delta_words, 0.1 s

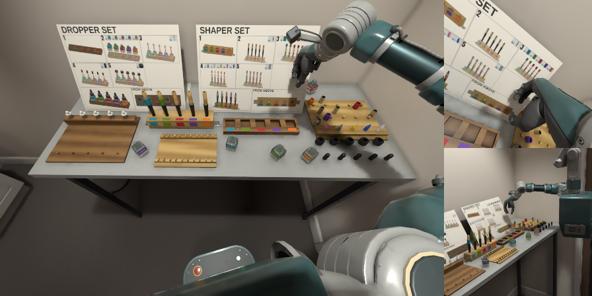R 252 363 516, -2 100 1, 10 -1 99, 31, tips 15 24 124, 24 70 126, 6 70 125, -10 40 66, -22 39 60. Base. Camera 531, 0 83 55, 100 0 0

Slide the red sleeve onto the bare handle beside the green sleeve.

R right 56 down 11 away 5 tipaway 0 close 1t500501500i500500500m500500500r500500500l500500499 B500500500
